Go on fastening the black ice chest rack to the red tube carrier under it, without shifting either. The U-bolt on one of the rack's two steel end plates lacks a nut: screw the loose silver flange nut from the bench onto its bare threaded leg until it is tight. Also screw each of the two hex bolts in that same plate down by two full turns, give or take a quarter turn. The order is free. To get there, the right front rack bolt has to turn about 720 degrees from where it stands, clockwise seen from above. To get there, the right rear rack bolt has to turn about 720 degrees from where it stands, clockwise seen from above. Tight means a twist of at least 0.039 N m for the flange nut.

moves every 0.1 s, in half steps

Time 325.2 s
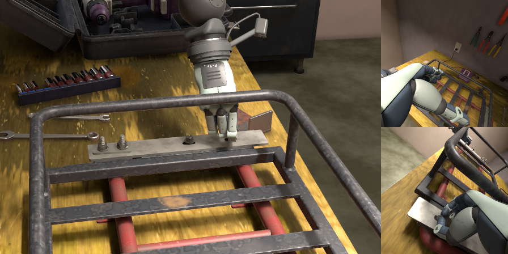C530 R523624459518598509503509400000t514530591i515546592m505536558r492534551e547530519 L565531400429553546544483588080t513510603i518411604m503411605r489410602e675523397

R500500506500516500500
R502500506498530500500t503512493i502488493r500500499
R504500506498538500500
R504500506500536500500t502513492i500487492m500500499
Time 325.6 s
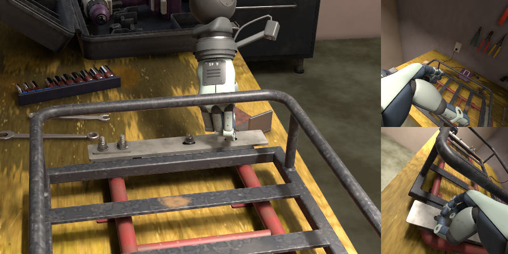C530 R523624459520598504481508402000t513530590i516546592m505537557r492534551e549527520 L565532400429553546544483588080t513510603i518411604m503411605r489410602e675523397

R502500506500526500500
R502500506500514500500t504514492
R502500506500508500500t504515491i502486491
R502500506500506500500
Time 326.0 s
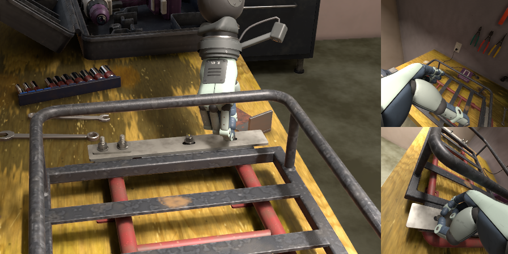C530 R523624459520598502471508405000t513531590i516546592m505537557r492534551e550525521 L565532400429553546544483588080t513510603i518411604m503411605r489410602e675523397

R502500504500506500500t505516490i503485490m500501499r500501499
R504500504500506500500
R502500504500508500500t505517489i503484489
R502500506500508498500
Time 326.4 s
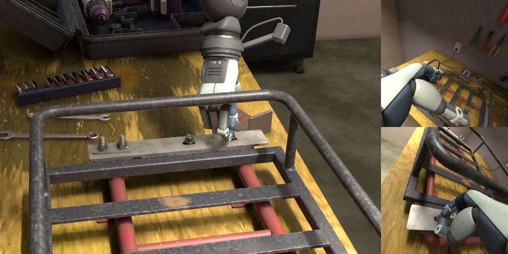C530 R523624459520598501467508406000t512531591i515547592m505537556r492535550e551525521 L565532400429553546544483588080t513510603i518411604m503411605r489410602e675523397

R502500506500506500500t506518488i504483488m500500499r500500499
R502500506500506500500
R502500506500508500500t506519487i504482487
R502500506500510500500
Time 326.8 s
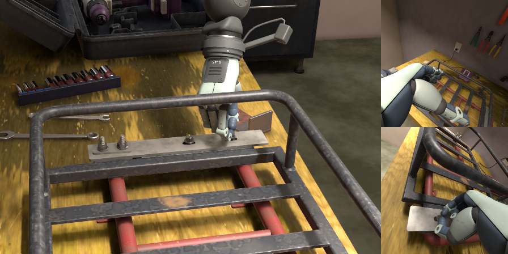C530 R523624459520598500462508408000t512531591i516547592m506537555r492535549e551524521 L565532400429553546544483588080t513510603i518411604m503411605r489410602e675523397

R502500506500520500500t507520486i505481486
R502500506500532500500
R502500506500538500500t508521484i505480484m500500499r500500499
R504500506500536498500
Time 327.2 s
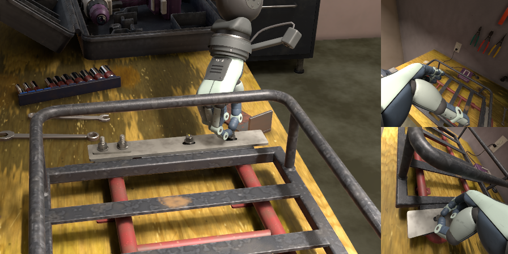C530 R523624459520598495442507419000t513531591i515547592m506537554r492535548e553522520 L565532400429553546544483588080t513510603i518411604m503411605r489410602e675523397

R504500504500524498500
Rt507522483i506479483
Rt507523482
Rt507523481i506478482m500500499
R502498502500500500500
Rt507524480i506478481r500501499
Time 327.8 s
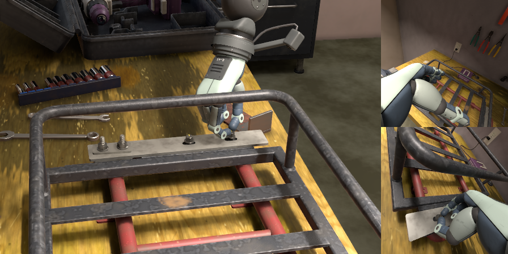C530 R523624459520598494436508423000t513531591i515546592m506537553r492535548e555521519 L565532400429553546544483588080t513510603i518411604m503411605r489410602e675523397

hold
hold
R502498502
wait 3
Rt507524480i506479482
Rt504513492i503488493
Rt500499500i500499500
Ri500501500
Rt500499500
Rt500498500i500502500
Rt500498500i500502500
Rt500495500i499505500m500500501r500499501
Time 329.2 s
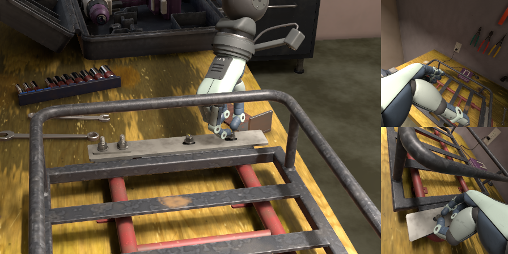C530 R523623459520598494436508423001t514529591i515548592m506537553r492536547e555521519 L565531400429553546544483588080t513510603i518411604m503411605r489410602e675523397

Rt500495499i499507499m500499505r500499504
Ri499505499m500499506r500498505
Rt501498500m500499506r500498505
Rt501500500m500500505r500499504
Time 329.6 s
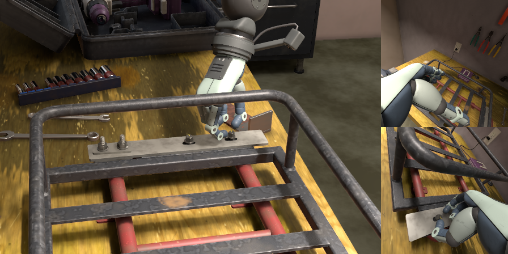C530 R523624459520598494436508423008t514524590i515554591m506536559r492534552e555521519 L565532400429553546544483588080t513510603i518411604m503411605r489410602e675523397

Rr500500503
Rr500500502
hold
Rr500500501
hold
R502500502500490500500
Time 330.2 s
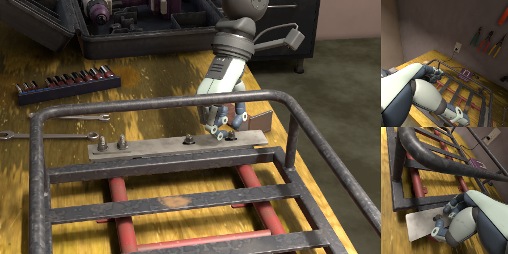C530 R523624459520598494436508423008t514525590i515555591m506536562r492534555e555521519 L565532400429553546544483588080t513510603i518411604m503411605r489410602e675523397

R504502500500474500500
R504502500500458500500
R502502502500446500500
R500500500500438500500
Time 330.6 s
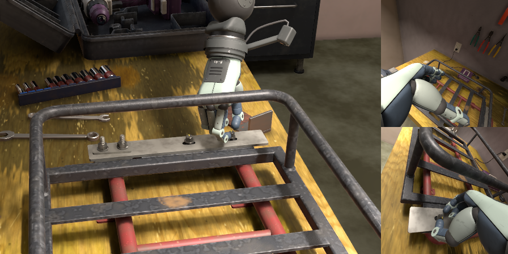C530 R523624459521598500461508408008t515525590i515555591m506536562r492534555e551524520 L565531400429553546544483588080t513510603i518411604m503411605r489410602e675523397

R500500500500438500500
R502498500500448502500
R502498500500460502500
R502498502500474500500
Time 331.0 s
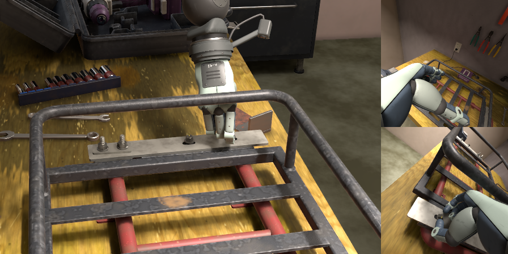C530 R523624459519598508497508400008t515525590i515555591m506536562r492534555e547529519 L565532400429553546544483588080t513510603i518411604m503411605r489410602e675523397

hold
hold
R502498500500504500500
R502498502500512500500t500503500i500496500
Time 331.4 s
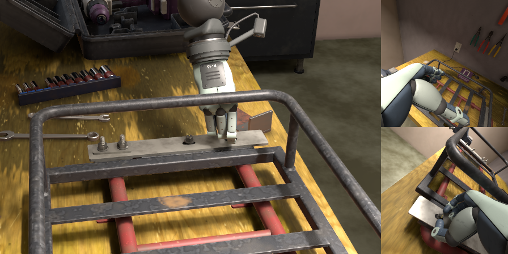C530 R523624459518598509504509400008t515525590i515555591m506536562r492534555e547530519 L565531400429553546544483588080t513510603i518411604m503411605r489410602e675523397

R502498502500522500500t500504500i501495500
R502498502500526500500t500504500
R502498502498524500500i501495500
Ri500495500
